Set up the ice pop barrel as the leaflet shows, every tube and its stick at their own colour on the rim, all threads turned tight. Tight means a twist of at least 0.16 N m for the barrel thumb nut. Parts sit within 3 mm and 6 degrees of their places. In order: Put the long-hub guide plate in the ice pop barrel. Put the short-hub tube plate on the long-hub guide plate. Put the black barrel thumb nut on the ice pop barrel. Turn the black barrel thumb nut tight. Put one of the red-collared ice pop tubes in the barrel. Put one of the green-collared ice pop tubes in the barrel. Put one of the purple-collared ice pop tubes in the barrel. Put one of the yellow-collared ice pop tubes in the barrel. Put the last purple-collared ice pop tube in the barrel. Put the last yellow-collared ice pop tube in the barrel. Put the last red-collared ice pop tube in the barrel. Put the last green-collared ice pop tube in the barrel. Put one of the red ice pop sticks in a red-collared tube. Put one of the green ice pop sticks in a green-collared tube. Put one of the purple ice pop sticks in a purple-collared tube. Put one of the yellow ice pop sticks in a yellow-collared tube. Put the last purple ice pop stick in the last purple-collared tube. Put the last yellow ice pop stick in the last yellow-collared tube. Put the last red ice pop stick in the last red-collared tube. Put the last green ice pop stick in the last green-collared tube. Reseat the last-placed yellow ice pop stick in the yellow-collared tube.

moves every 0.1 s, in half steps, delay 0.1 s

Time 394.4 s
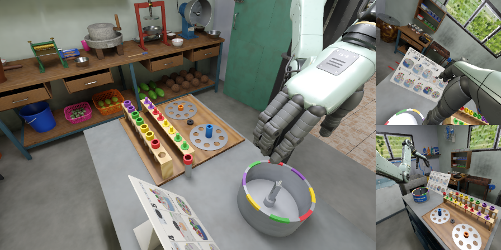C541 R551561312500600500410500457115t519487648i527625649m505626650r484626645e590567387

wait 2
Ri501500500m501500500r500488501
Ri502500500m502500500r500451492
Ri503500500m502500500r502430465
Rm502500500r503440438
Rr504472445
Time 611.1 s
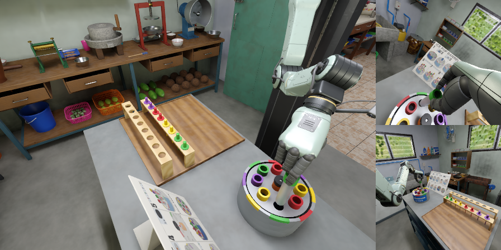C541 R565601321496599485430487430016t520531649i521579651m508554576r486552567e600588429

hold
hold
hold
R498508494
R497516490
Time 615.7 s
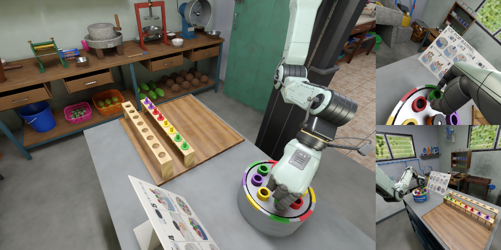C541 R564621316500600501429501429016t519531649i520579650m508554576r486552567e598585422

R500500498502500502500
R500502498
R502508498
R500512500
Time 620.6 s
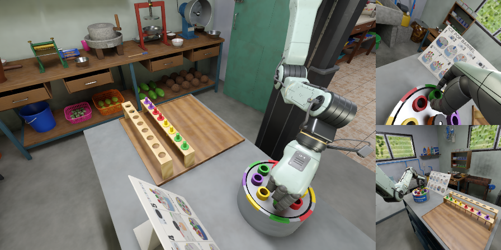C541 R564622316499600501429500429016t519531649i520578650m508554576r486552567e598585422

hold
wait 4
R500500500
R500502500502500500500
R500508500
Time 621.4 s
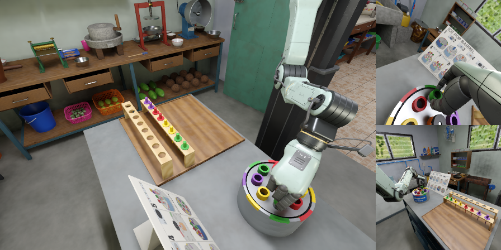C541 R564621316499600501429500429016t519531649i520578650m508554576r486552567e598585421

R500510500
R500508500
hold
hold
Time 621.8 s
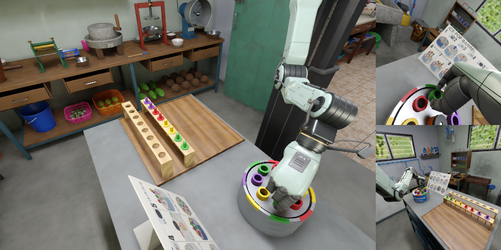C541 R564622315499600502429501429016t519531649i520578650m508554576r486552567e598585421

R500498502
R500492502
R500492500
hold
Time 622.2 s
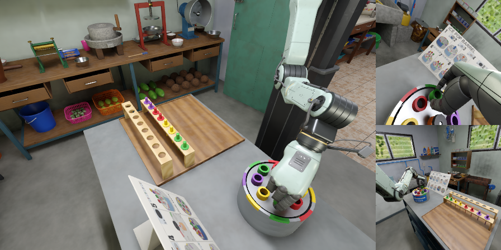C541 R564622316499600502429501429016t519531649i520578650m508554576r486552567e598585421

hold
hold
hold
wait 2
R500500500500500504500
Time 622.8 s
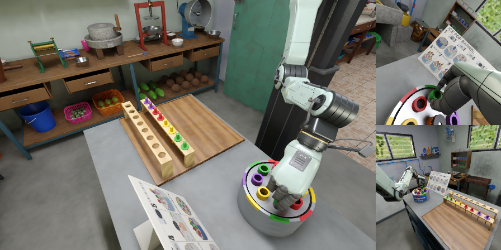C541 R564621316499600502429501429016t519531649i520578650m508554576r486552567e598585421

R500502500
R502508502500500502500
R500512502
R500508500
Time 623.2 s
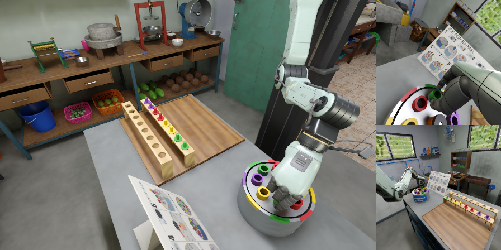C541 R564622316497600502429499429016t519531649i520578650m508554576r486552567e599585421

hold
hold
R500490500
R500476500
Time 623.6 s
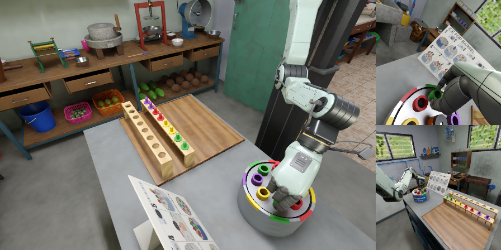C541 R564622316497600502429499429016t519531649i520578650m508554576r486552567e599585421

R500464500
R500458500
R502458500
R502466500
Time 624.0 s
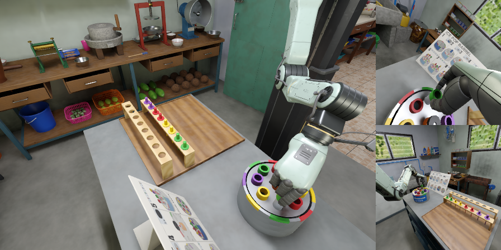C541 R564614316497600502429499429016t519531649i520578650m508554576r486552567e598584420

R500482498
hold
hold
hold
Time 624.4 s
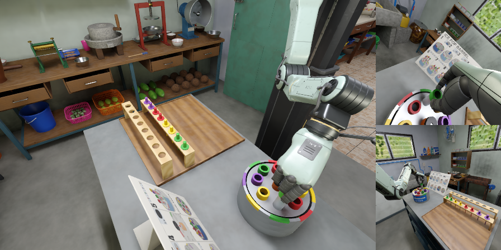C541 R564611315497600502429499429016t519531649i520578650m508554576r486552567e598583418

hold
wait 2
R500528504496500500500
R498554506494500500500
R498550506
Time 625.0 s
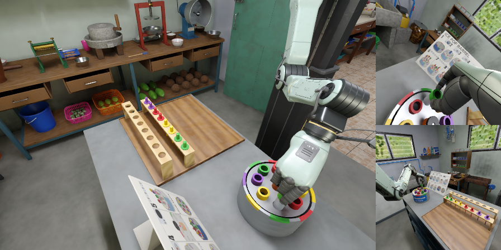C541 R564615316497600501429498429016t519531649i520578650m508554576r486552567e598584420

R498532502
R500522500498500500500
R500514500
R500506500
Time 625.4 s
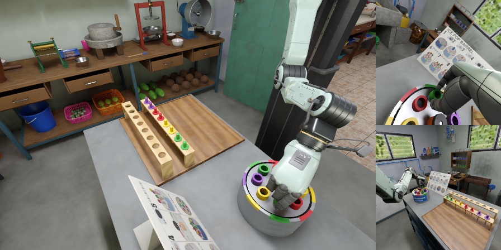C541 R564622316497600499429497429016t519531649i520578650m508554576r486552567e599586423

hold
hold
R500496500
R500490502
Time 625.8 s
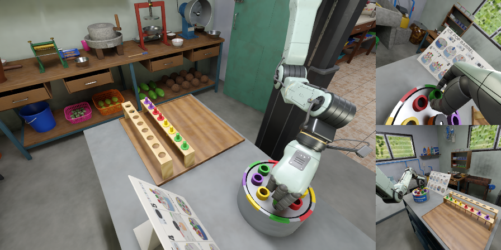C541 R564622316497600499429497429016t519531649i520578650m508554576r486552567e599586423

R500492500
R500496500
hold
hold
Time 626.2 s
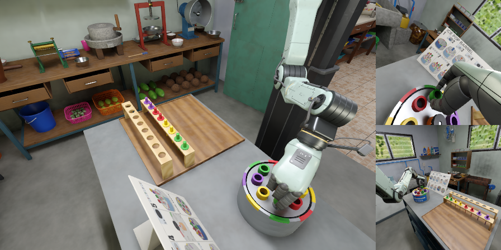C541 R564621316497600499429497429016t519531649i520578650m508554576r486552567e599586423

hold
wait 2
R500502500502500502500
R500504498
R500508498502500502500
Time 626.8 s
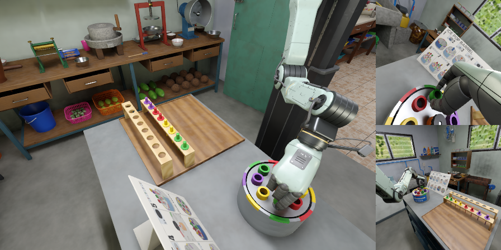C541 R564621316496600500429497429016t519531649i520578650m508554576r486552567e599586423

R500510500
hold
hold
hold
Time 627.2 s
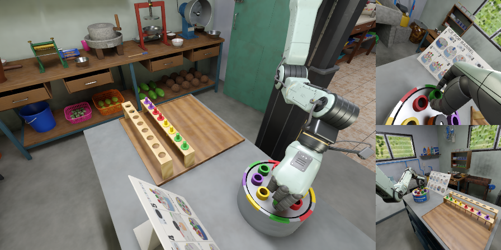C541 R564622316495600501429497429016t519531649i520578650m508554576r486552567e599586422

R498504500
hold
R500496500
R500490502
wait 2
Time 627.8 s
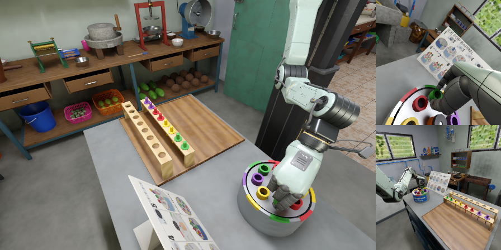C541 R564621316495600501429497429016t519531649i520578650m508554576r486552567e599586422

R500498500
hold
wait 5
R496500500502500496500
R494502498504500494500
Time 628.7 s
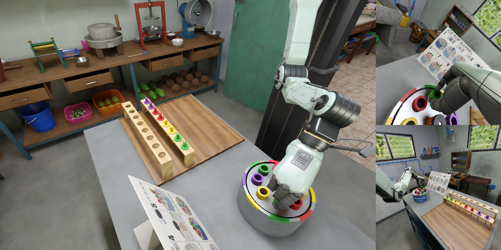C541 R564621316495600501429497429016t519531649i520578650m508554576r486552567e599585422

R496508498504500494500
R498512500
R500508502
hold
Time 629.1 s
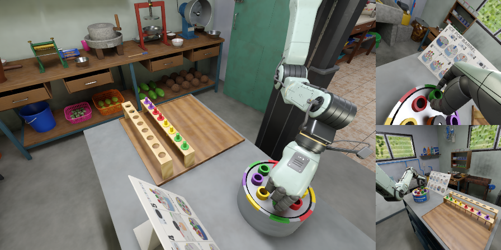C541 R563622315499600503429501429016t519531649i520578650m508554576r486552567e598585421

R500504502
hold
R498502500
R500490502
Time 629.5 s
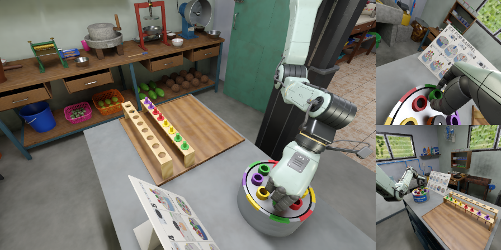C541 R563622316499600502429501429016t519531649i520578650m508554576r486552567e598585421

R500478502
R500464500
R500458498
R500460498
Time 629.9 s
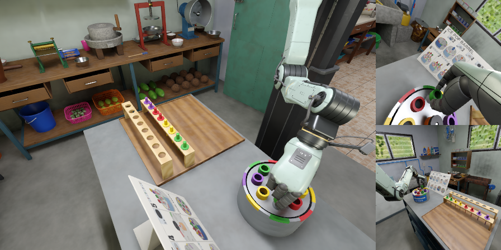C541 R563618316499600503429501429016t519531649i520578650m508554576r486552567e598584420

R500468498
R500482500
hold
hold
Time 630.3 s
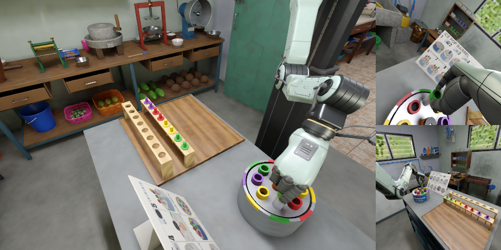C541 R563611315499600503429501429016t519531649i520578650m508554576r486552567e597583418

hold
hold
hold
R500528502496500500500
R498554506494500500500
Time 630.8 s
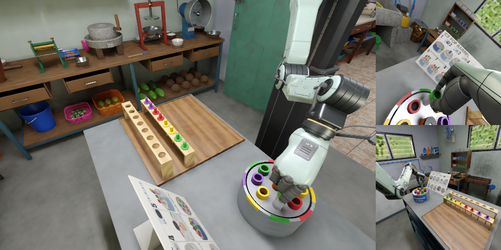C541 R563611315499600502429501429016t519531649i520578650m508554576r486552567e597583418

R499550508496500500500
R500532502
R500522500
R500514500
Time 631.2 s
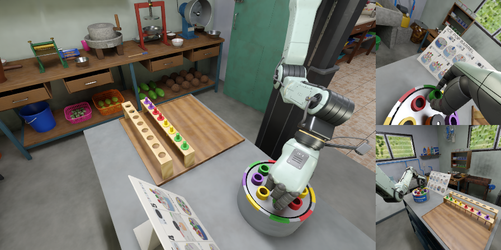C541 R563622316499600500429500429016t519531649i520578650m508554576r486552567e598585422

R500506500
hold
hold
R504510500
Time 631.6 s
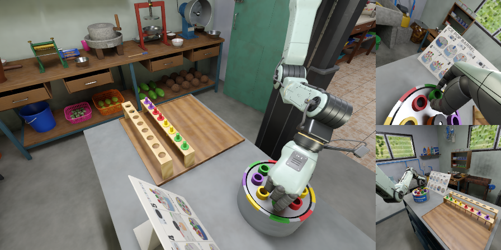C541 R563623316499600500429499429016t519531649i520578650m508554576r486552567e598586423

R510518497
R508512497
hold
R500500500
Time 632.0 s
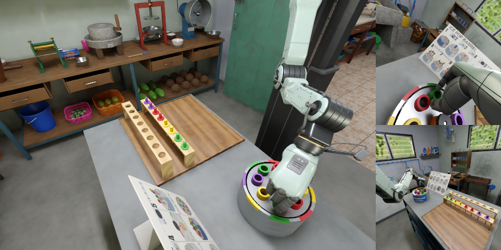C541 R564625316499600500429499429016t519531649i520578650m508554576r486552567e599586423

hold
Rt501509498i501492498
R500500500500502500500t500503499i500497499
Rt500499500i500501500
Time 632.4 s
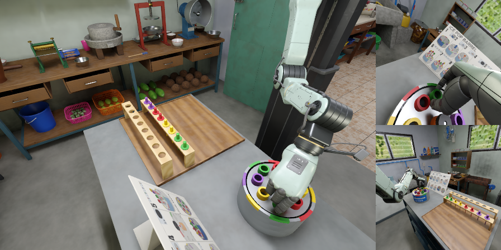C541 R564625316499600500429499429016t519531649i520579650m508554576r486552567e599586423

R500500500500502500500
Rt500499500i500501500
Rt500499500
Rt500497500i499503500
Rt500494500i499507500m500499504r500498504
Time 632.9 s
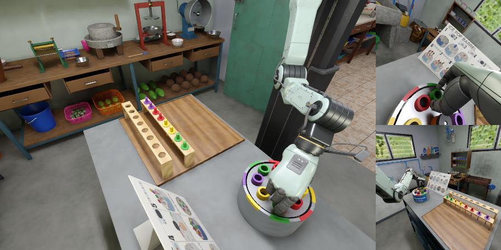C541 R564625316499600500428499430019t519529649i520581650m508554576r486552567e599586423

Rt501492500i500509500m500498508r500497507
Ri500508500m500498509r500497508
Rt501497500m500499508r500499507
Rm500500506r500499505
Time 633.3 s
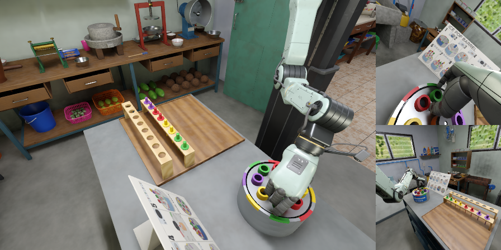C541 R564625316499600500428499430030t519521649i520590651m508552584r487549575e599586423

Rt500503500i500497499m500501504r500500504
R500488500t500506500i500494500
R500472502i500494500
R485456517t500505500i500495500
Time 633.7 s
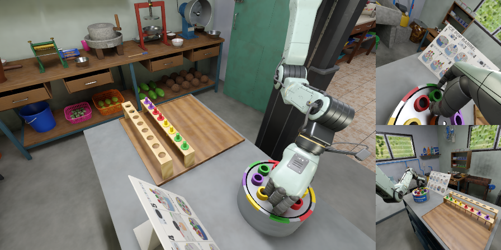C541 R564624316499600500428499430026t519525649i520587650m508553589r487549579e599586423

R463448541t500504500i500494500
R444456560502502500500t500504500i500496500
R433472573t500501500
R428484578500502500500t500506499i501493499m500500499r500500498
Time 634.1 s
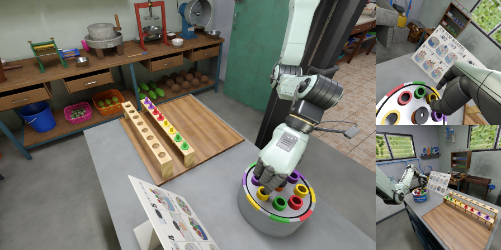C541 R555614326499600500428499431018t520530649i520581650m508553589r487549580e596587426

R428490580t500502500i500499500m499500501r500499500
R428492580502502500500r500500501
R428494578m500500501
R428498578502502500500t500499500
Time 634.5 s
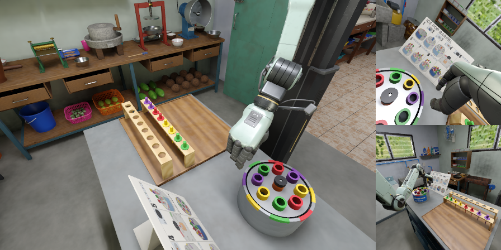C541 R539611344499600500427499432015t520532649i520580650m508553590r487548580e593591437

R428500578
R428500578500502500500
R428500578500504500500
R428502580
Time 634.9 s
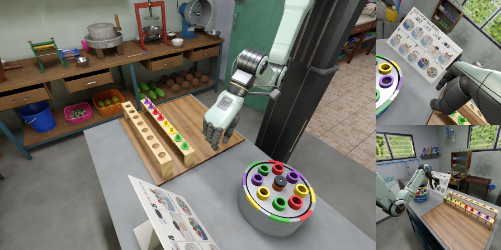C541 R523611361500600499426499432016t520531649i520580650m508553590r487549580e591592445

R428502578
R430502577502502500500
R430504577
R428504578
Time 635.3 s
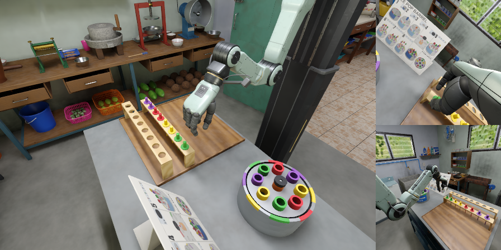C541 R507611379500600500425500433016t520531649i520580650m508553590r487549580e587593450

R428504580500502500500
R428506580500504500500
R428508578
R428510578502502502500
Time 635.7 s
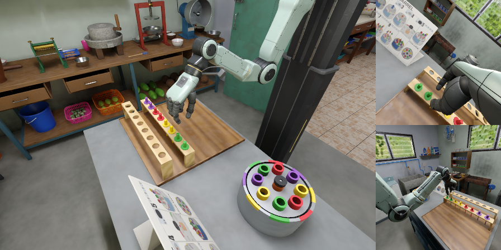C541 R491613397501600499424500435016t520531649i520580650m508553590r487549580e582592454

R430512577
R429514575500502500500
R429518575500504500500
R437526569
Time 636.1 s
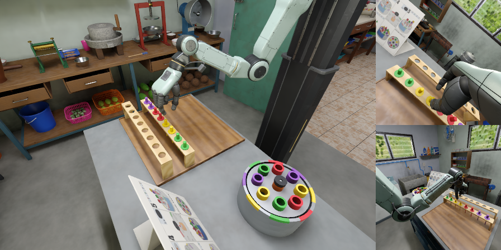C541 R476616414501600499424500435016t520531649i520580650m508553590r487549580e574590457

R448536558
R469534536
R487524513
R498514500
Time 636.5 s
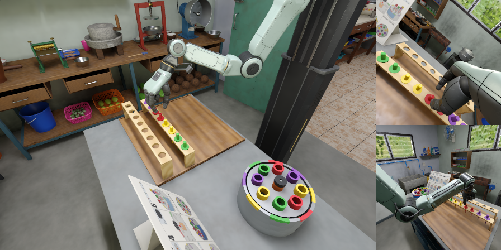C541 R466623425501600500423500436016t520531649i520580650m508553590r487549580e568588461

hold
R502500500
hold
Rt500501500i500498500
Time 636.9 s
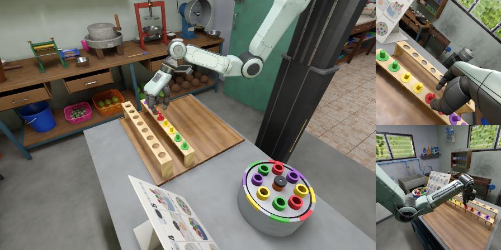C541 R466624425500600500423500436016t520531649i520580650m508553590r487549580e568588461

R500510498t500504500i501495500
R502522498t500505500i501494500
R502526498t500505500i501494500
R500522500t500504500i501494500
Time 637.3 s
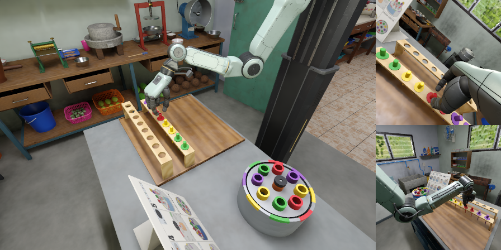C541 R466627425500600500423500436009t520535649i521575650m508553590r487549580e569589461

R500516500t500504500i501494500
R500510500t500504500i501494500
R502506500t499504500i500494500
Rt499500500i500498499
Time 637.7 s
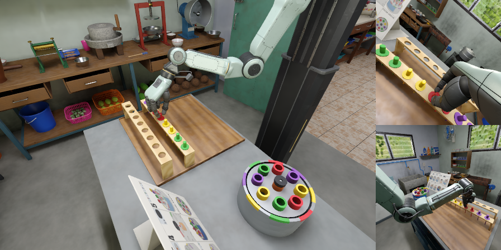C541 R466630425500600500423500436002t520540649i522569651m508553590r487549580e570589461

Rt500503499i500494498m500500499r500500499
Rt501507497i501490496m500500496r500500496
Rt502510497i502488496
R500488502i502489496m500500496r500500496
